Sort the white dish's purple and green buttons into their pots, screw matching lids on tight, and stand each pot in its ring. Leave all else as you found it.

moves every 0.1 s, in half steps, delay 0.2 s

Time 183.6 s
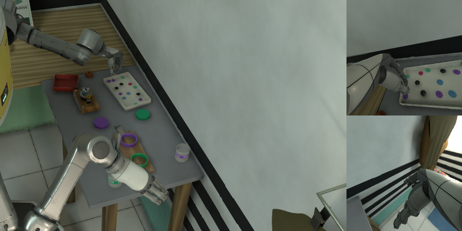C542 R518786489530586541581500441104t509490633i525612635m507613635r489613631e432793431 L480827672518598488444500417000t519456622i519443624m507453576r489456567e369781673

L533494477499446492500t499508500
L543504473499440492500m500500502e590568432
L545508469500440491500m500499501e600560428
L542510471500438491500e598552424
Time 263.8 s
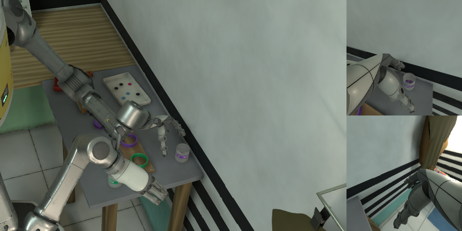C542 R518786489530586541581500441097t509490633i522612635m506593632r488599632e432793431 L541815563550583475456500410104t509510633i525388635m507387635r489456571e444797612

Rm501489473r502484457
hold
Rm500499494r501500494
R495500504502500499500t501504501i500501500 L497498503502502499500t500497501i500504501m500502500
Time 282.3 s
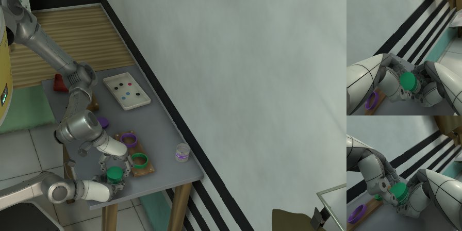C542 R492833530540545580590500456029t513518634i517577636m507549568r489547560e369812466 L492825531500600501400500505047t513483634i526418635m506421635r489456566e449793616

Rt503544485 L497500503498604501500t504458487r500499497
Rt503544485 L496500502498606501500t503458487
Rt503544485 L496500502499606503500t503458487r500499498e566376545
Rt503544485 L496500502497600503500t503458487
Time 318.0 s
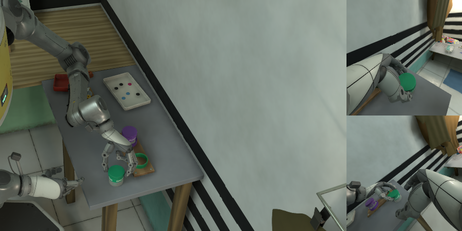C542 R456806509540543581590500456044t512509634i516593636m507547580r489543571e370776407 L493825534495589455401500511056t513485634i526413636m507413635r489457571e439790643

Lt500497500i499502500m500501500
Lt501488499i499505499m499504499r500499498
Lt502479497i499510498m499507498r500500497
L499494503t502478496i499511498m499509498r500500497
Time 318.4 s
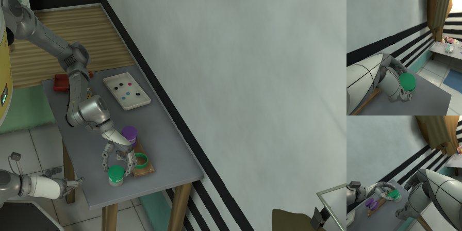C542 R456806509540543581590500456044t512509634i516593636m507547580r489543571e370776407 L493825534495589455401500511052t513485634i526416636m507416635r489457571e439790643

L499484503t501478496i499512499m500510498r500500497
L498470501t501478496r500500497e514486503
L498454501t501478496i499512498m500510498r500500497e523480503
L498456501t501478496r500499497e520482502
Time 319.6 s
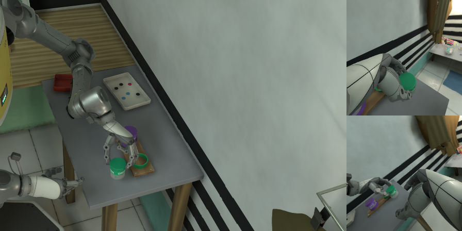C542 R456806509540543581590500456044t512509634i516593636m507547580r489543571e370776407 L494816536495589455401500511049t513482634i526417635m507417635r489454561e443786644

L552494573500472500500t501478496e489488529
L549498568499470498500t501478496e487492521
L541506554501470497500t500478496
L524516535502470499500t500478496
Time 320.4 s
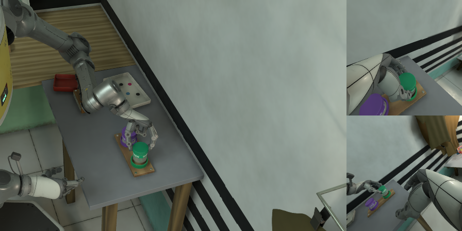C542 R456806509540543581590500456044t512509634i516593636m507547580r489543571e370776407 L511818557510589455403499477049t513482634i526417635m507417635r489454560e439784651

Lt500478496
Lt500478496
Lt500478496
Lt500477496
Lt500477496
Lt500478496
Lt500478496
Lt500478496
Lt499477496
L499500498t499477496
L499504498t499478496
L500508500t499478496
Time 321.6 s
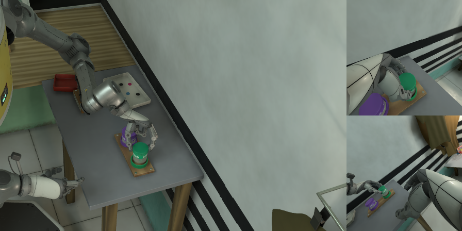C542 R456806509540543581590500456044t512509634i516593636m507547580r489543571e370776407 L511818557510589456403500477049t513482634i526417635m507417635r489454560e439785650

L498512501t499477496i499511499
L498514501t499477496
L498514501t499478495
L498512501t499478495i499511498
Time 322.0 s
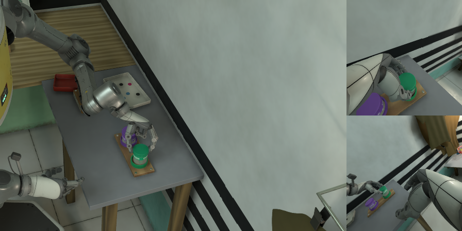C542 R456806509540543581590500456044t512509634i516593636m507547580r489543571e370776407 L512820556510589456403500477049t513482634i526417635m507417635r489454560e438786650

L498510501t499478495
Lt499478496
Lt499478496
Lt499478496
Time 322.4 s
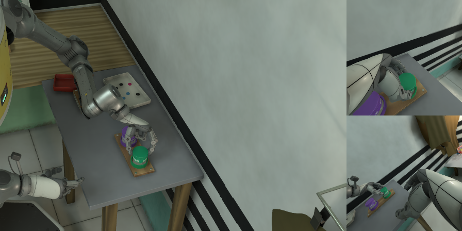C542 R456806509540543581590500456044t512509634i516593636m507547580r489543571e370776407 L512823556510589456403500477049t513482634i526417636m507417635r489454560e437787649

Lt499478496
Lt499483497i499508499m500507498
Lt499494500i500503500m500503500
Lt500501500i500499500m500499500
hold
Li500499500m500499500
Lt500501500i500499500m500499500
Lt500502500i500497500m500497500
Lt499506500i500494500m500493500r500501503
Lt499508500i500492500m500491500r500501506
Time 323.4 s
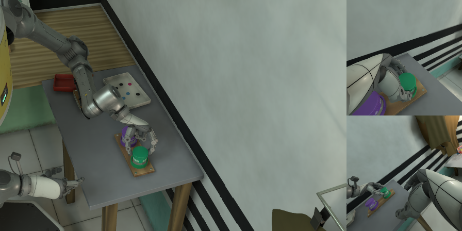C542 R456806509540543581590500456044t512509634i516593636m507547580r489543571e370776407 L512823556510589456403500477054t513485634i526415636m507415635r489454560e437787649

Lt499505500r500501507
Lm500497500r500501506
Lr500501505
L498494501r500501504
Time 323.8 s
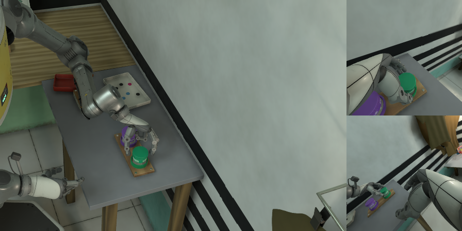C542 R456806509540543581590500456044t512509634i516593636m507547580r489543571e370776407 L512823556510589456403500477069t512492634i526407636m507407635r489455566e437787649

L495476504
L490456513e510482518
L476442530500494500500e501476532
L462434547500490500500e485478541
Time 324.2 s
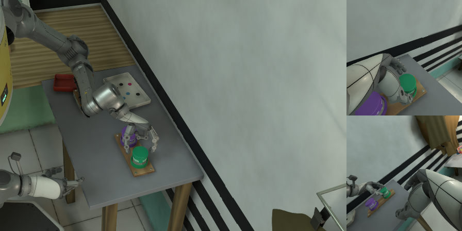C542 R456806509540543581590500456044t512509634i516593636m507547580r489543571e370776407 L511819557510589456403500477069t512492634i526407636m507406635r489456571e437787649

R496498502 L452436560500488500500e473478549
L446442565500488500500e466476552
L446444567500490500500e462472554
L448448562500490500500e463472549
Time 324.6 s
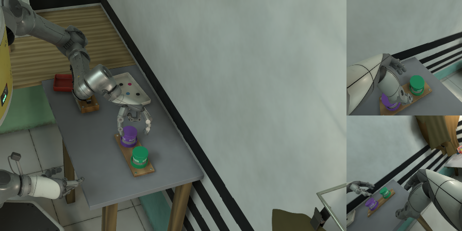C542 R456806509540543581590500456044t512509634i516593636m507547580r489543571e370776407 L503806568514589457405500470069t512492634i526407636m507406635r489456571e434782658

L465464544500492500500
L480482524501496502500
L488490512501496502500
L490490511
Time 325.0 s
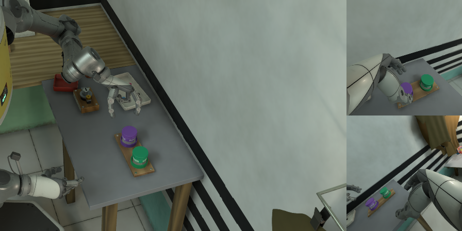C542 R456806509540543581590500456044t512509634i516593636m507547580r489543571e370776407 L494797579517589457407500464069t512492634i526407636m507406635r489456571e427777668

L492482497501500497500e477550468
L492476492500502496500e437636392
L488492516500496500500e400670336
L487506525502492504500e425606382
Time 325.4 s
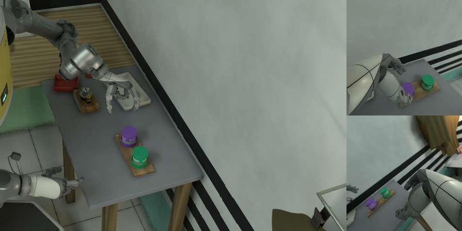C542 R456806509540543581590500456044t512509634i516593636m507547580r489543571e370776407 L493794579518589458407501463069t512492634i526406636m507406635r489456571e424780667

hold
hold
hold
hold
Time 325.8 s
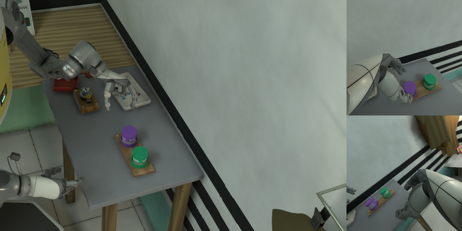C542 R456806509540543581590500456044t512509634i516593636m507547580r489543571e370776407 L491794582518589458408500460069t512492634i526406636m507406635r489456571e410802645

hold
hold
hold
hold
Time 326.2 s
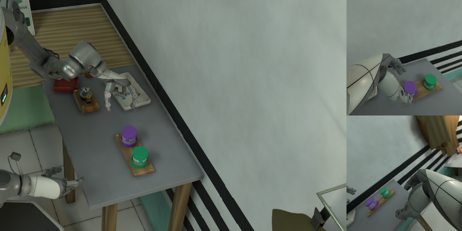C542 R456806509540543581590500456044t512509634i516593636m507547580r489543571e370776407 L491794582518589459408500460069t512492634i526406636m507406635r489456571e410802645

hold
hold
hold
hold
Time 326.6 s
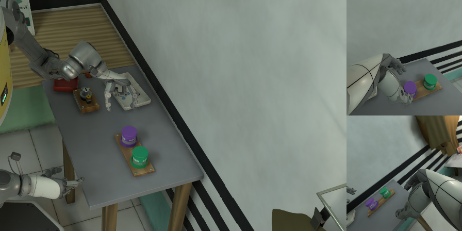C542 R456806509540543581590500456044t512509634i516593636m507547580r489543571e370776407 L491794582518589459408500460069t512492634i526406636m507406635r489456571e410802645

hold
hold
hold
hold
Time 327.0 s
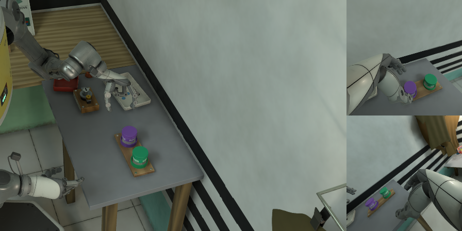C542 R456806509540543581590500456044t512509634i516593636m507547580r489543571e370776407 L491794582518589459408500460069t512492634i526406636m507406635r489456571e410802645

done
